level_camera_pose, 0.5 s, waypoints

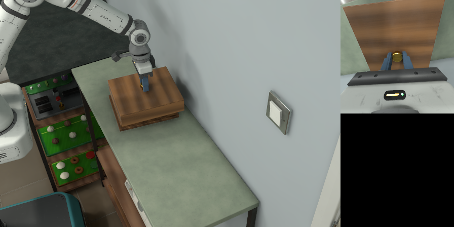R -136 1035 1256, 1 100 -1, -31 1 95, 29. Base. Camera 1186, -3 68 73, 100 4 0
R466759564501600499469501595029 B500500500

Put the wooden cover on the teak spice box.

R461761576500600500470500596017
